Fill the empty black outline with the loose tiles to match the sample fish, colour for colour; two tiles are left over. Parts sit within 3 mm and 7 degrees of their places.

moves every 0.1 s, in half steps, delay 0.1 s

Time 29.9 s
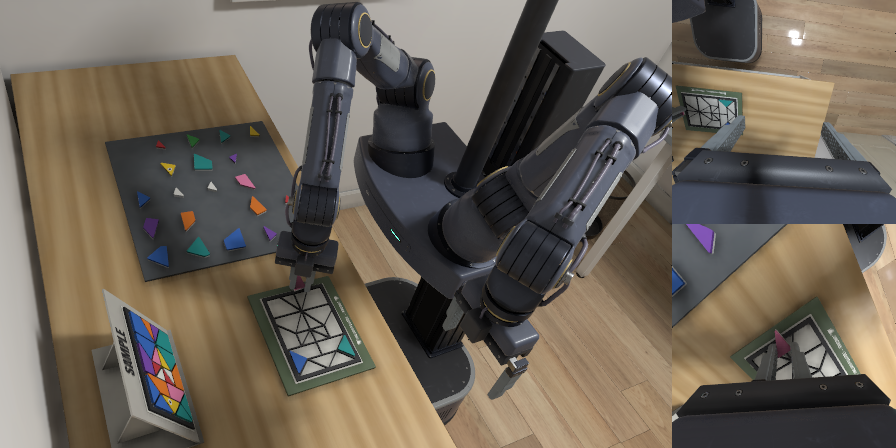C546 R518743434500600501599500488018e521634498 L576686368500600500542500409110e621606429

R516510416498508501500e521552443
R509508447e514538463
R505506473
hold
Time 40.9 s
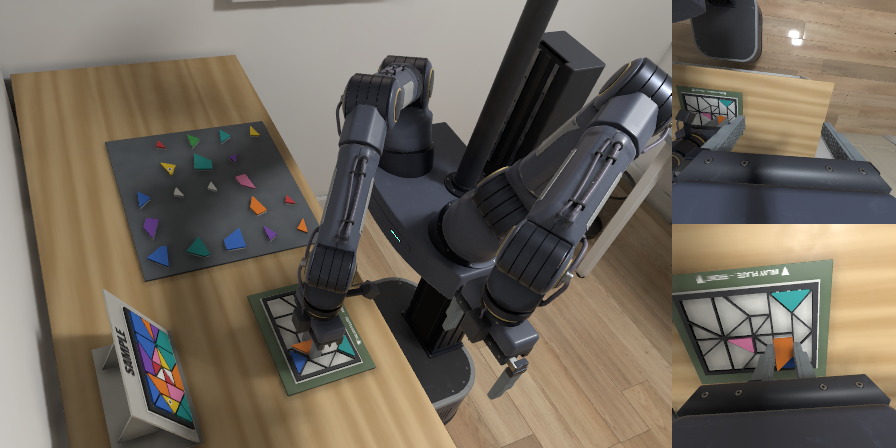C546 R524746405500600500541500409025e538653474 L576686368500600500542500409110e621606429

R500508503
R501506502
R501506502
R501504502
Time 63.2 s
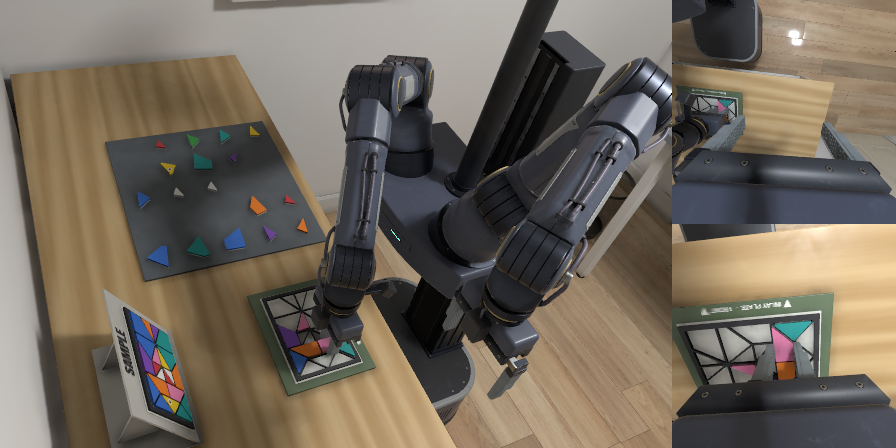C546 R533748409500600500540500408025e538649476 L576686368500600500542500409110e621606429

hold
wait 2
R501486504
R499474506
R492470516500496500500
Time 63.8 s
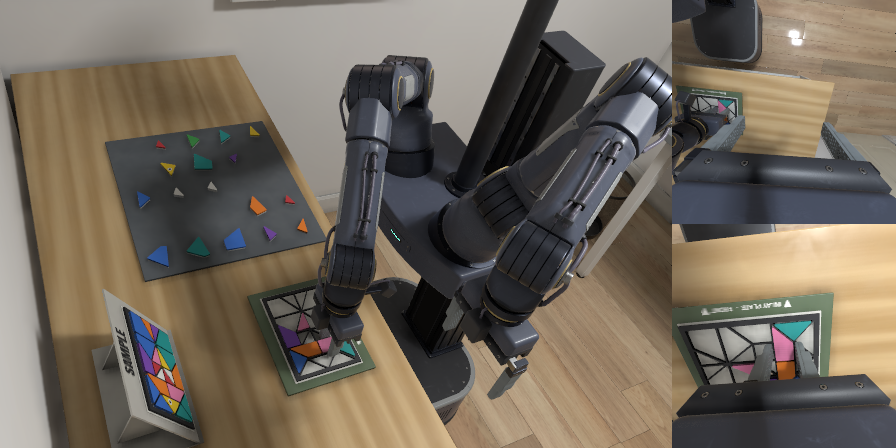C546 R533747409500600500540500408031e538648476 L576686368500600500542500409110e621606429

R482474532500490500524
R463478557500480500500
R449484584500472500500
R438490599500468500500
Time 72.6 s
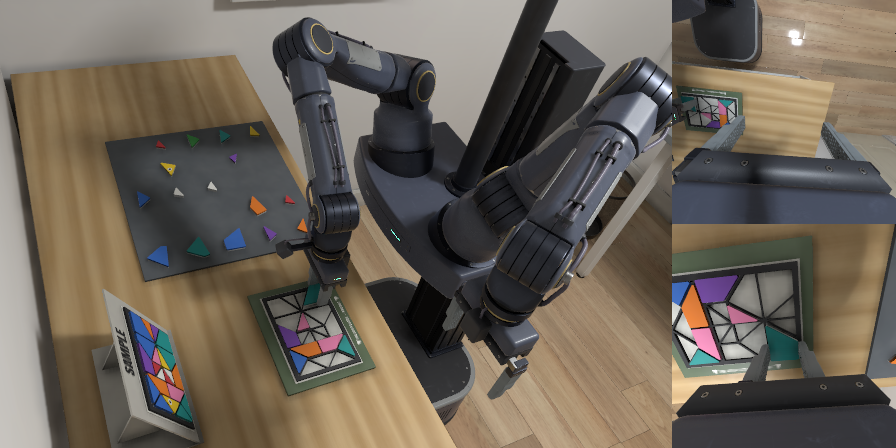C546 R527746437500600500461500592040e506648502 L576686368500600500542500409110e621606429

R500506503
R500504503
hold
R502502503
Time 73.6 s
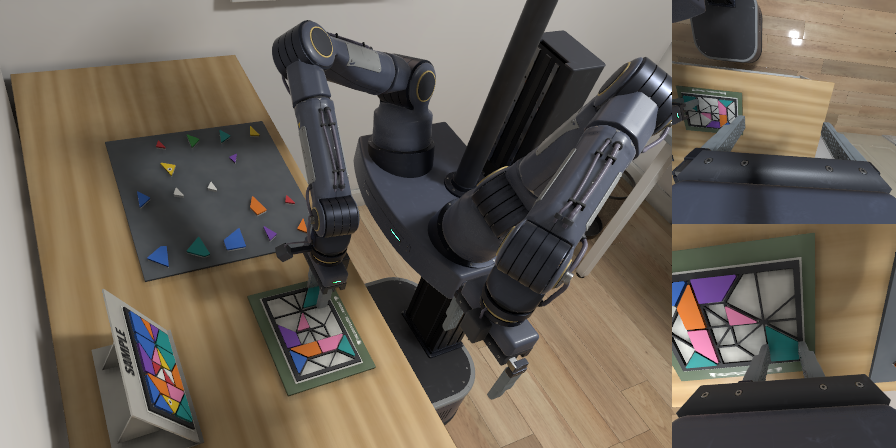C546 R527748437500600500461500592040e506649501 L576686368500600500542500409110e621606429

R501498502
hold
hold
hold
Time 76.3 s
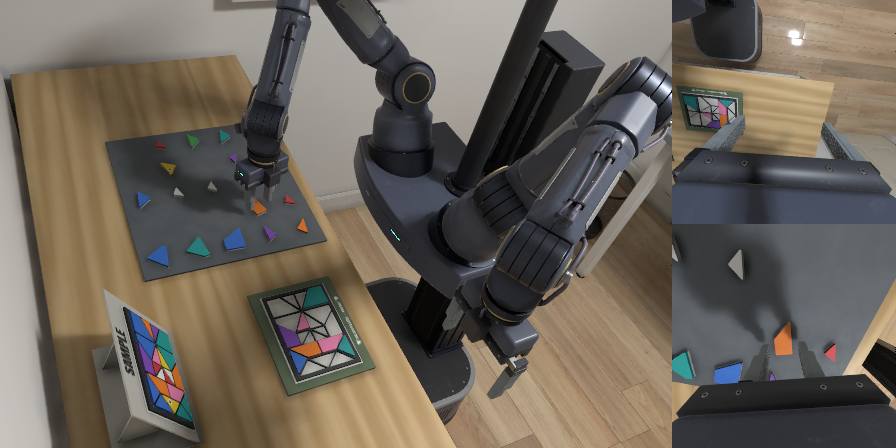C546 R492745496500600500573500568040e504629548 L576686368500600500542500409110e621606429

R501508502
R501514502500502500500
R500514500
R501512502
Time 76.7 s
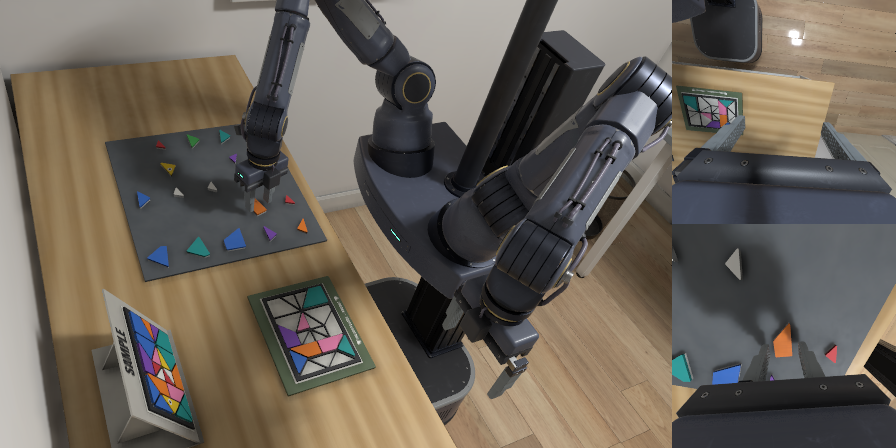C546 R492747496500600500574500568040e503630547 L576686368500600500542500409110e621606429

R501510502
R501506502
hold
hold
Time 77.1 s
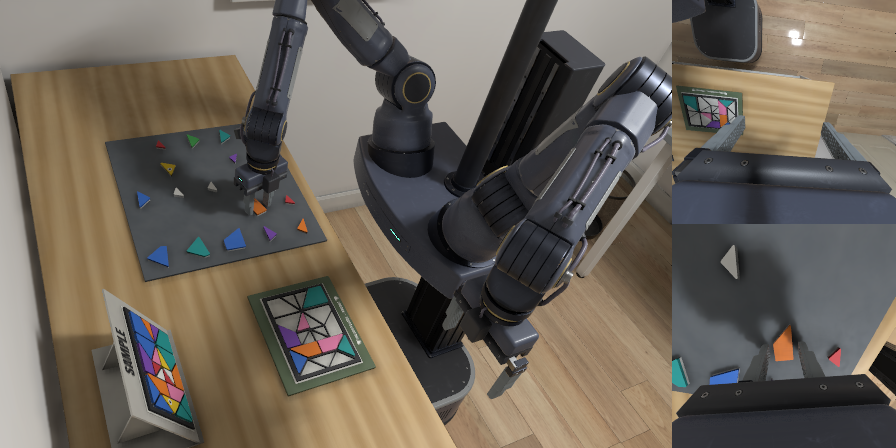C546 R492749496500600500574500567040e502631546 L576686368500600500542500409110e621606429

R501498502500500500476
hold
hold
hold
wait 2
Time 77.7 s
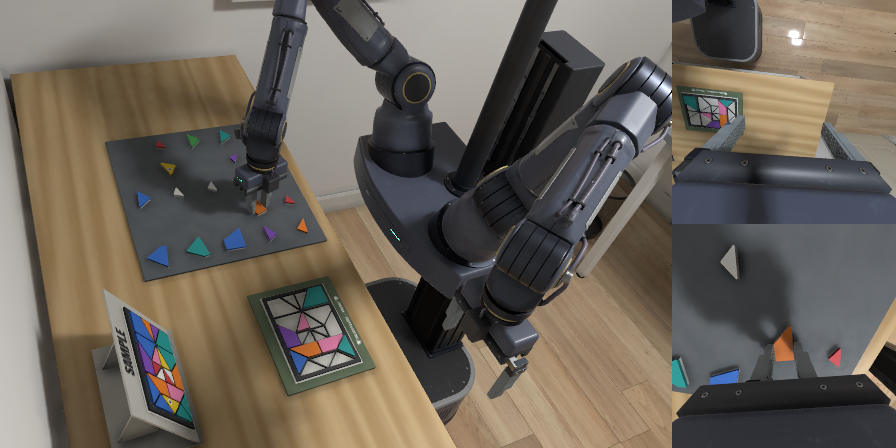C546 R492749496500600500574500567026e502631546 L576686368500600500542500409110e621606429

hold
hold
R501484502
R502470499
R510468487500502500500
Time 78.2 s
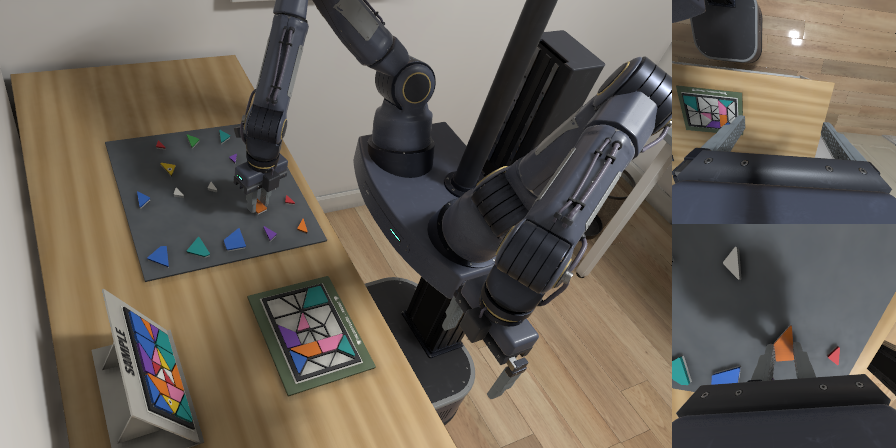C546 R492747496500600500574500567025e503630546 L576686368500600500542500409110e621606429

R519472470500504500500
R536476442500508500500
R550484415500510500500
R562490398500512500500
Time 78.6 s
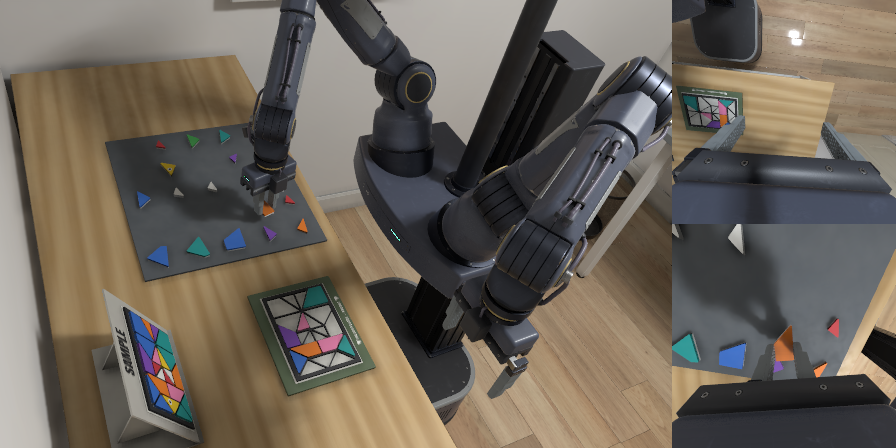C546 R498741486500600500577500564025e506627543 L576686368500600500542500409110e621606429

R568494388500514500500
R569498384500514500500e511522405
R566502387497514500500
R565504388497514500500
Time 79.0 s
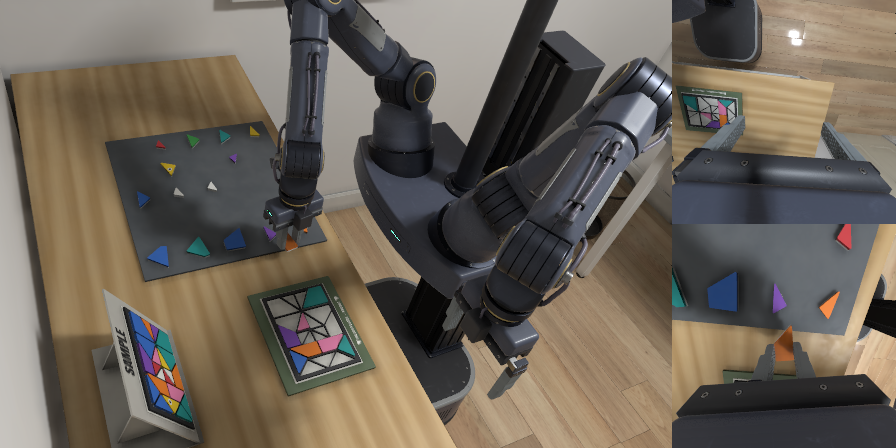C546 R512741461500600501583500556025e508630523 L576687368500600500542500409110e621606429

R568506386500514500500
R566510390500512500500
R566512390497512500500
R559512400497512500500
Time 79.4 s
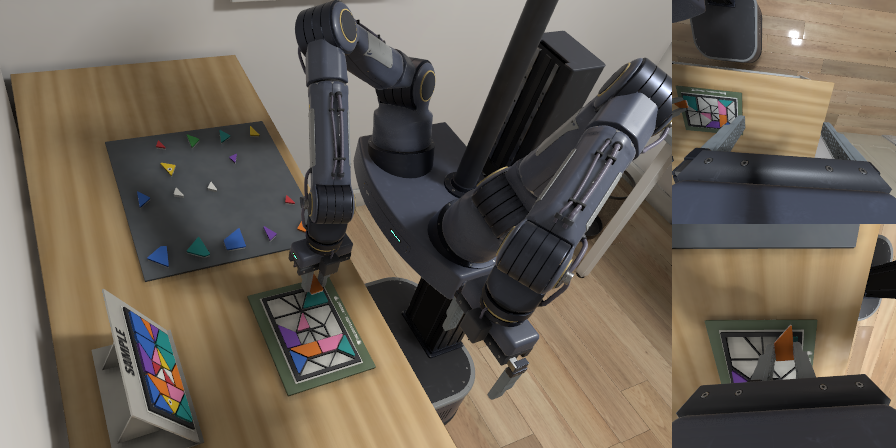C546 R526743436500600501588499547025e515637501 L576686368500600500542500409110e621606429

R547510420498510501500
R532508447498508501500
R517506474
R505502491
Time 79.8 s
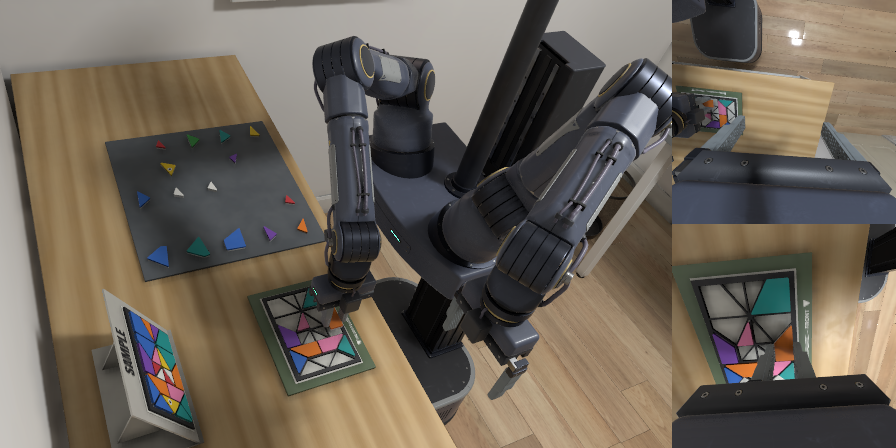C546 R535745420500600500591500540025e524645486 L576686368500600500542500409110e621606429

hold
hold
hold
R501502502
R501506502
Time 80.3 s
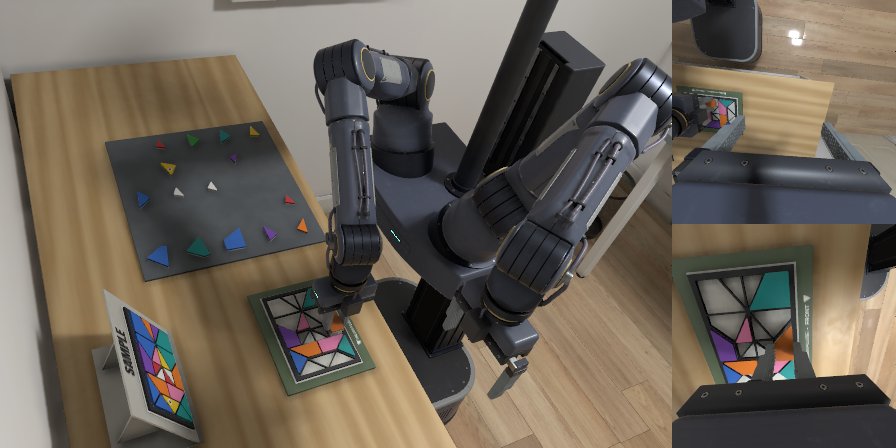C546 R535746419500600500591500541025e524646485 L576686368500600500542500409110e621606429

R500508503
R500506503
R500506503
R501504502
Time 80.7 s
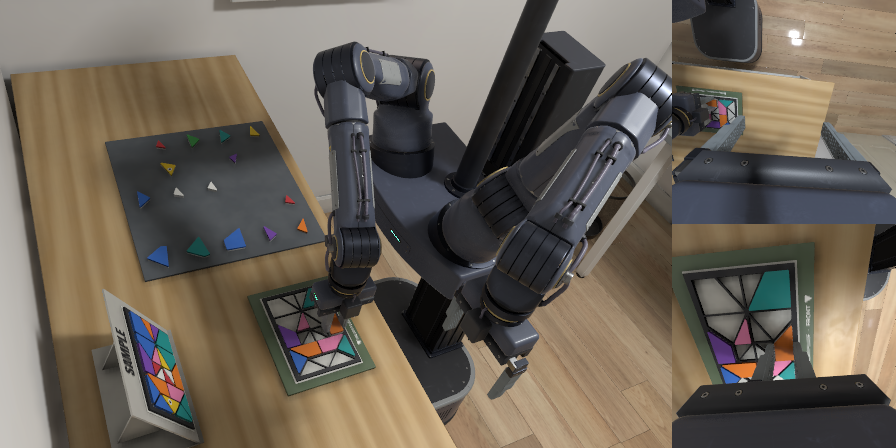C546 R535747419500600500591500541025e524647485 L576686368500600500542500409110e621606429

R501502502
R502502503
hold
hold
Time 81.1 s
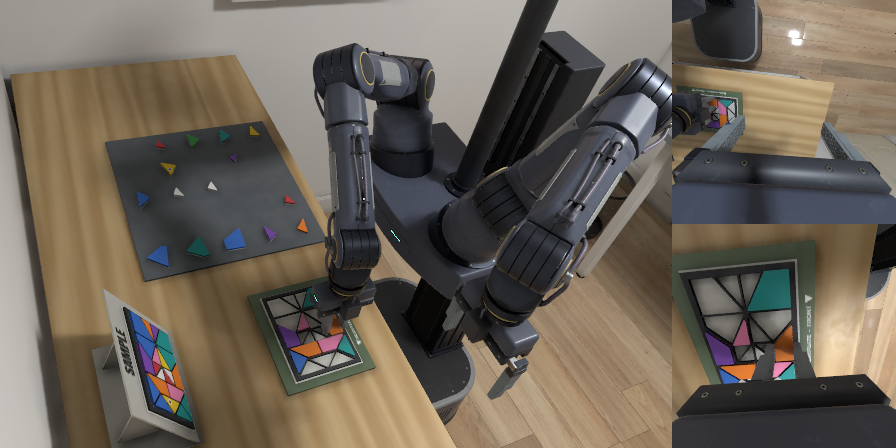C546 R536748419500600500591500541025e524647485 L576686368500600500542500409110e621606429

R500498503
hold
R501498502500500500510
R501498502500500500506
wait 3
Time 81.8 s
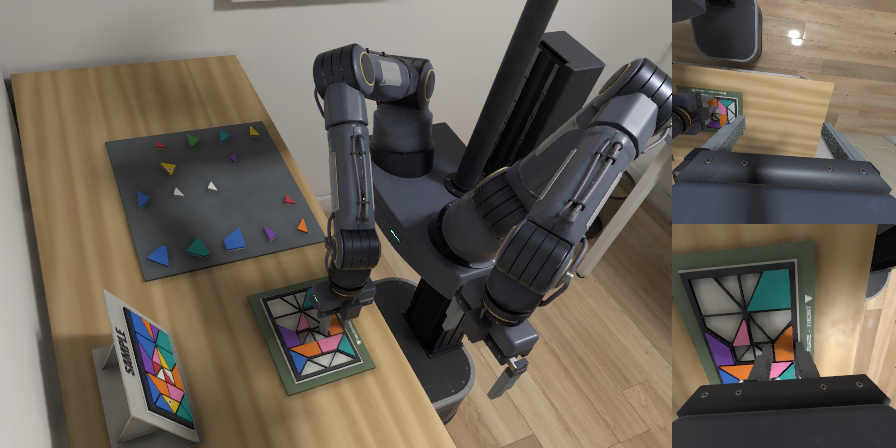C546 R535748419500600500591500541035e524647484 L576686368500600500542500409110e621606429

hold
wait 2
R500486503
R499474506
R498470517
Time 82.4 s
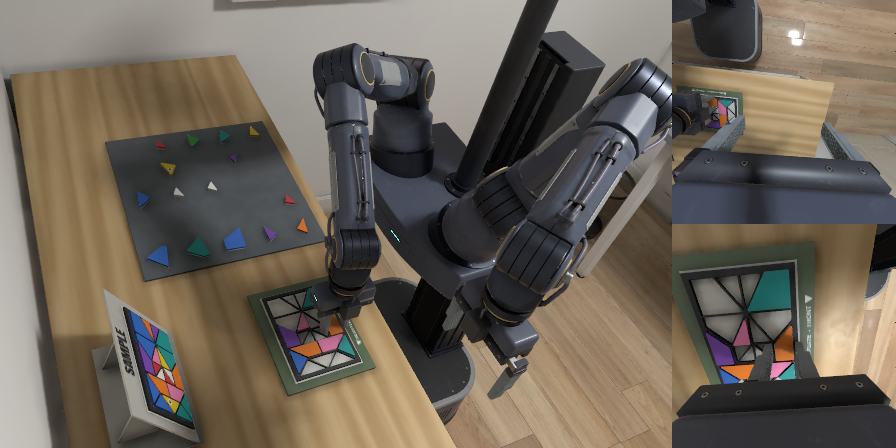C546 R535747419500600500591500541031e524647485 L576686368500600500542500409110e621606429

R493472533500502500503
R483478562500504500500
R475484588500508500500e468456563
R471490609500508500500
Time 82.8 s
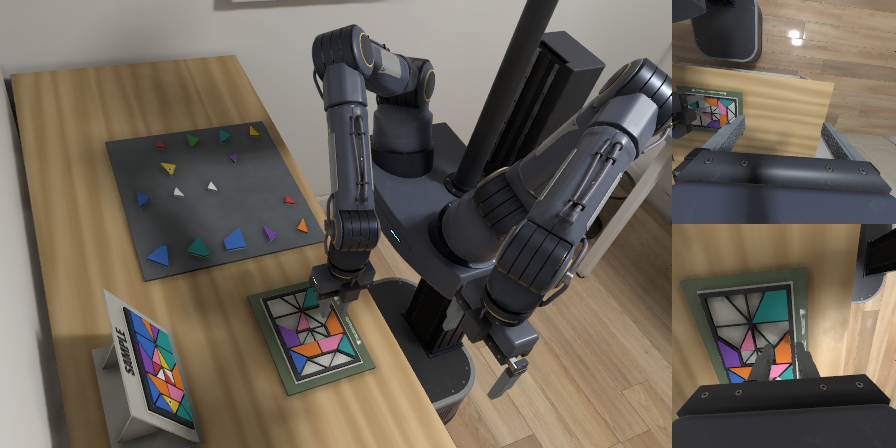C546 R533742427500600500592500539034e522640491 L576686368500600500542500409110e621606429

R471496615500508500500
R469500619500508500500
R469504616502508499500
R467508620502510499500
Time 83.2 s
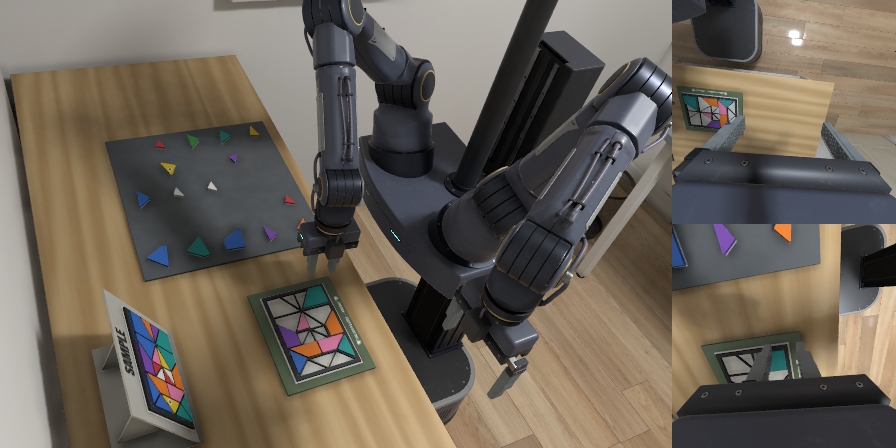C546 R527741451500600499594501533034e517629508 L576686368500600500542500409110e621606429

R467512617500508500500
R473514608500508500500
R478512589500506500500
R486510557501504502500
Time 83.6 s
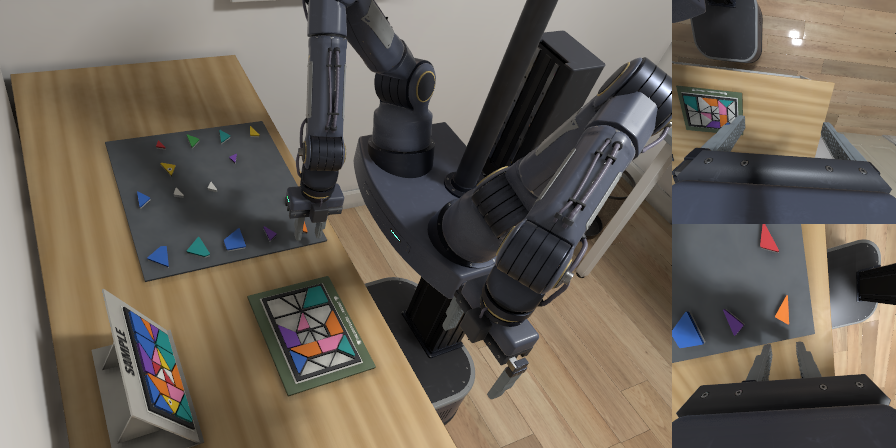C546 R520743475500600499596500527034e514623524 L576686368500600500542500409110e621606429

R492506529
R497502512502502499500
hold
R501500502500500500500
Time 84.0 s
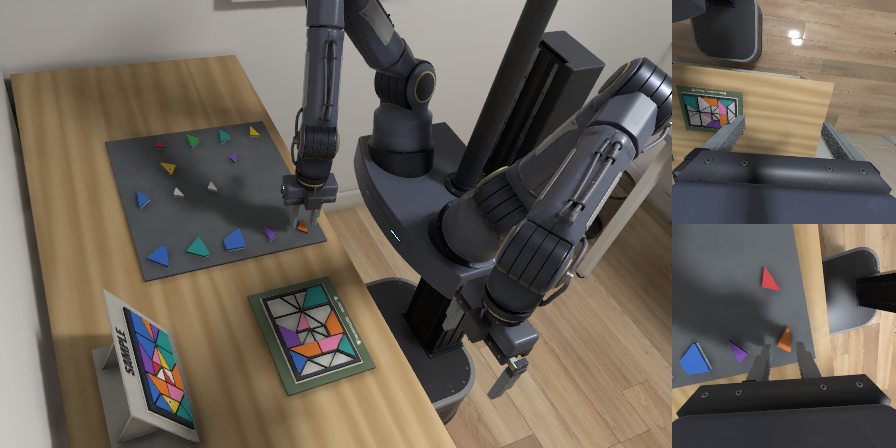C546 R518745484500600500597500525034e514622529 L576686368500600500542500409110e621606429

hold
R501500502
R500506503
R500514503
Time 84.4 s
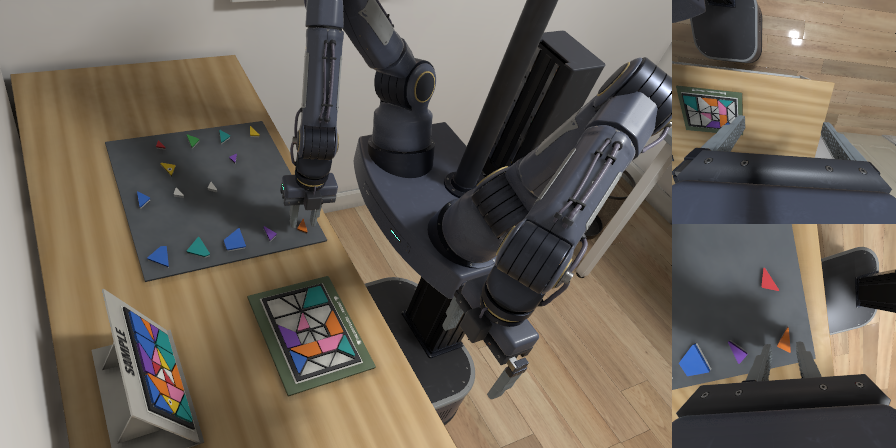C546 R518745484500600500597500525034e514622528 L576686368500600500542500409110e621606429

R500516503
R500514503
R501508502
R501504502
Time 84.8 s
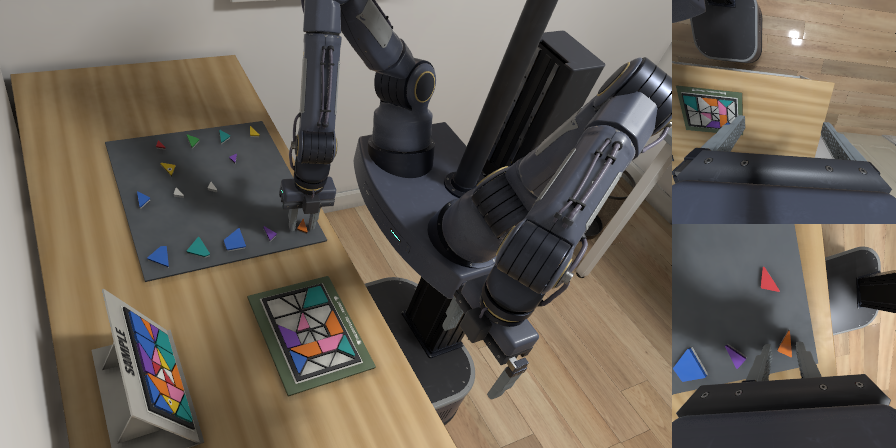C546 R518749484500600500597500525034e513624526 L576686368500600500542500409110e621606429

hold
hold
R501498502500502500476
hold
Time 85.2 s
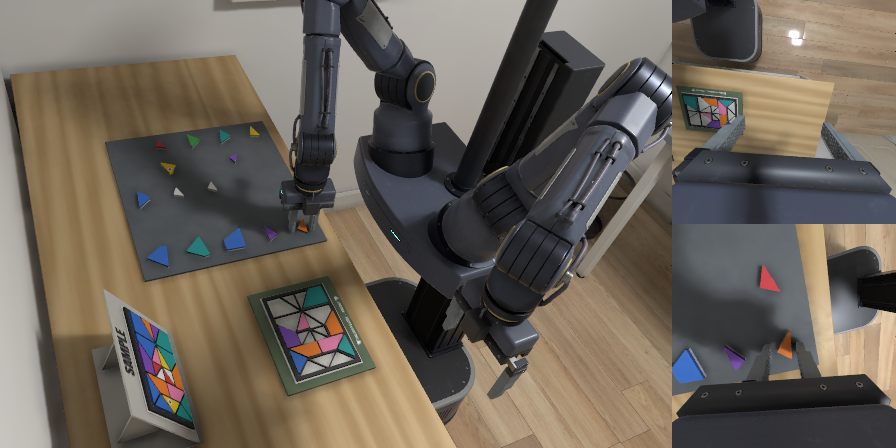C546 R518749484500600500597500525034e513624526 L576686368500600500542500409110e621606429

hold
hold
hold
hold
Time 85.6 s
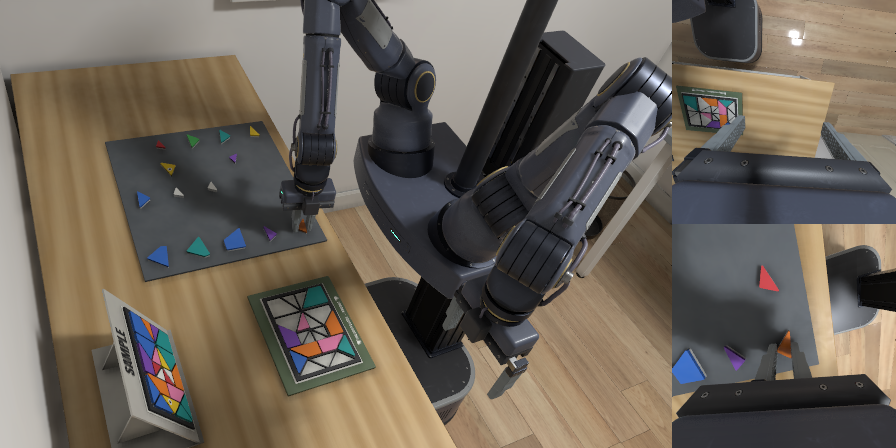C546 R518749484500600500597500524018e513624526 L576686368500600500542500409110e621606429

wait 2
R501486502
R501472502
R501468494500510500500
R499472486500524500500
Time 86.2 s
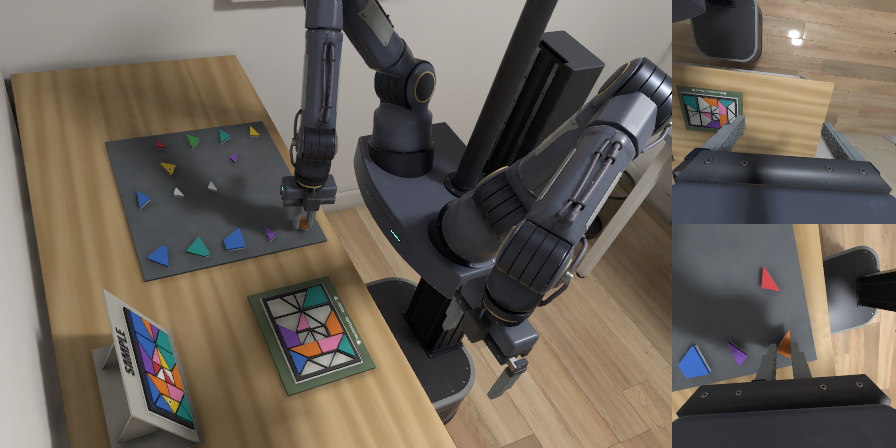C546 R518745484500600500597500523018e514623528 L576686368500600500542500409110e621606429

R498476468500546500500
R497482454500568500500
R498490446500580500500
R497496441498584501500e517506451
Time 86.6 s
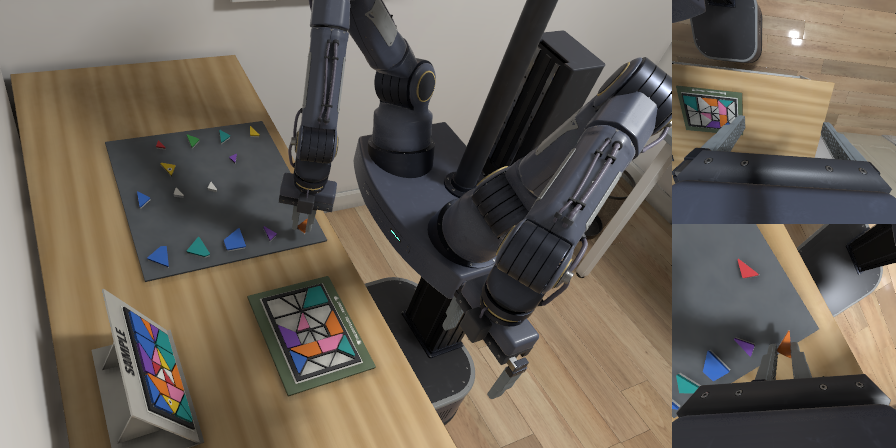C546 R517741475500600500599500483018e517621525 L576686368500600500542500409110e621606429

R496498437498588501500
R496498440500588500500
R496500440500590500500
R496500440498588501500
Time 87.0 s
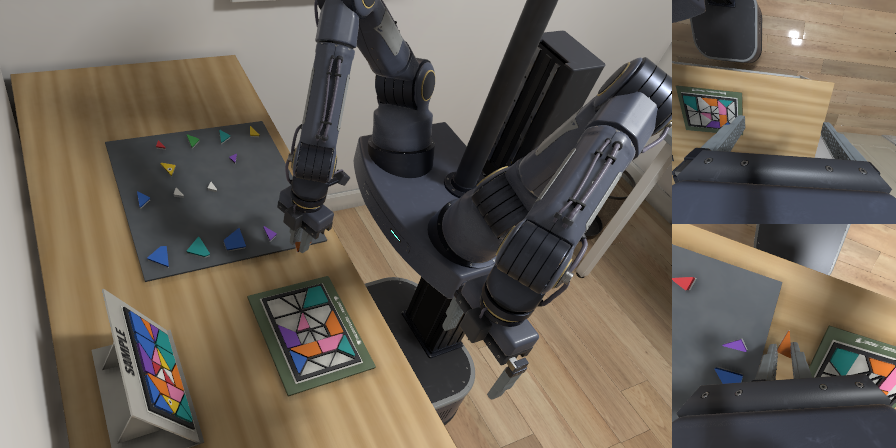C546 R516741461500600500566500425018e522622513 L576686368500600500542500409110e621606429

R496504437498590501500
R496508440498588501500
R496510440500588500500
R496510442499586498500
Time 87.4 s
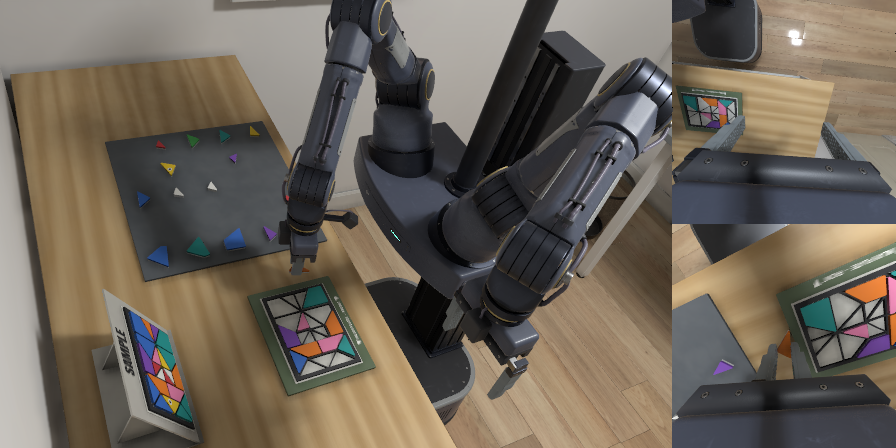C546 R515742447500600501504501400018e529626501 L576686368500600500542500409110e621606429

R496512447498578501500
R497510457498564501500
R499506473498542501500
R500504487498522501500
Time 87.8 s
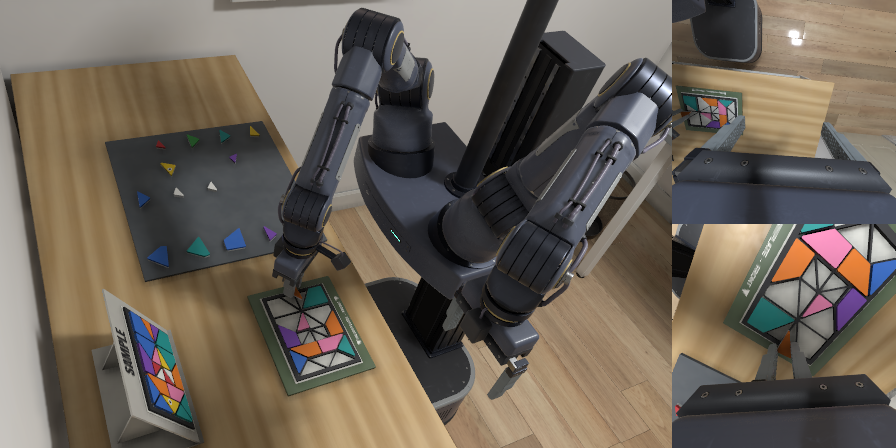C546 R514745436500600500452500413018e535632490 L576686368500600500542500409110e621606429

R500502497500508500500
hold
hold
hold
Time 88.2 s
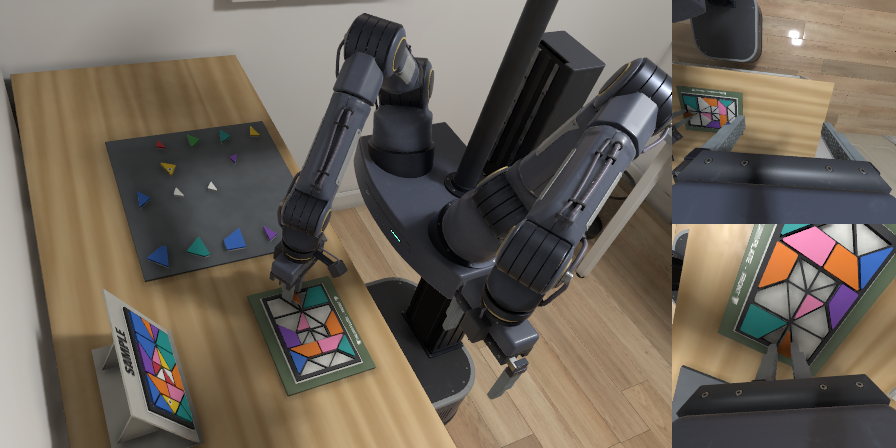C546 R514745435500600501446501416018e536633488 L576686368500600500542500409110e621606429

R500502503
R500508503
R501510502
R501508502
R501506502
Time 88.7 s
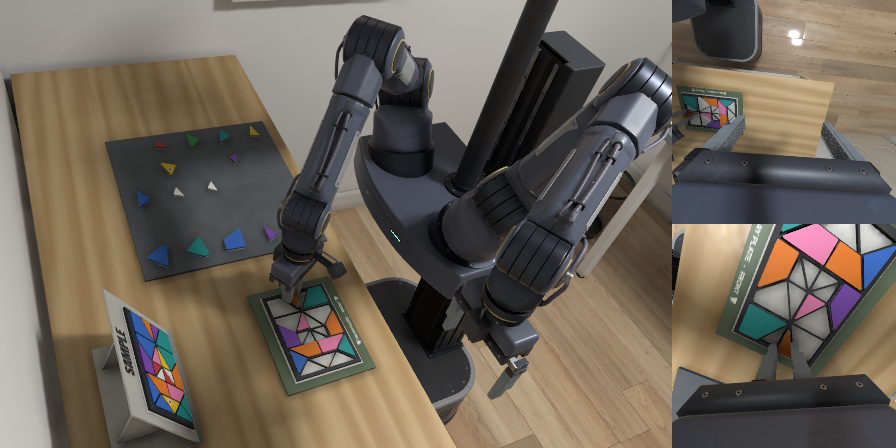C546 R514747435500600501446501416018e535634487 L576686368500600500542500409110e621606429

R500504503
hold
R501500502
R502500503
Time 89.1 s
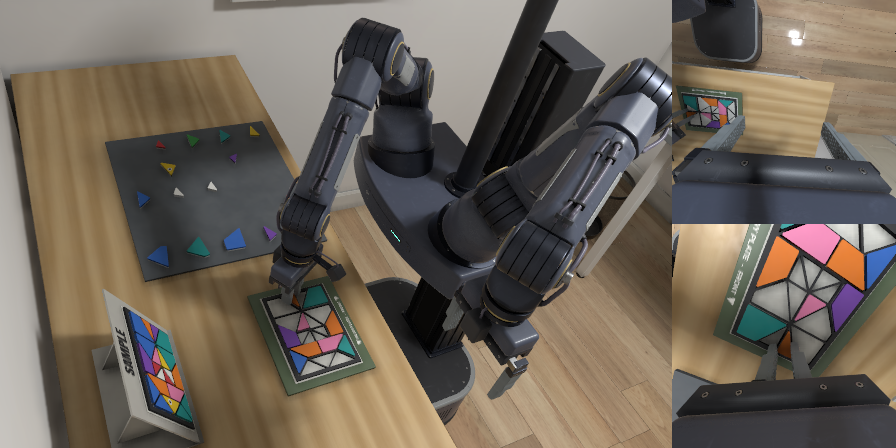C546 R514748435500600501446500416018e535635487 L576686368500600500542500409110e621606429

hold
hold
R500498503500500500510
R500498503500500500507
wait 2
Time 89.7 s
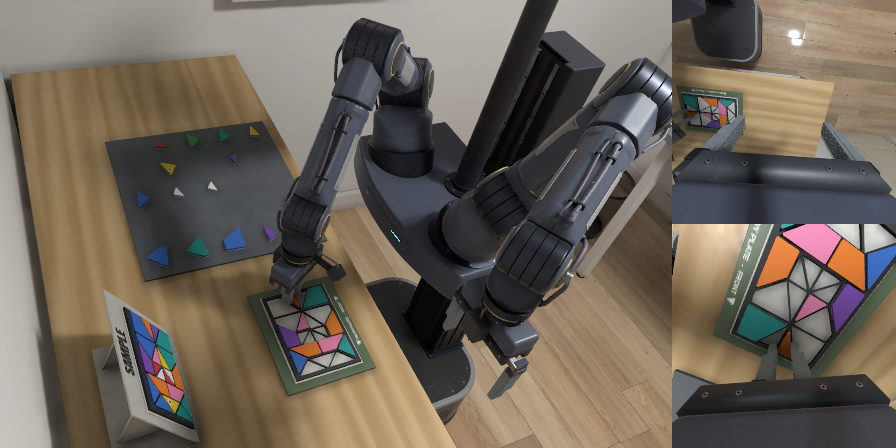C546 R514748435500600501446500416018e535635487 L576686368500600500542500409110e621606429

hold
hold
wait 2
R501486502
R500474503
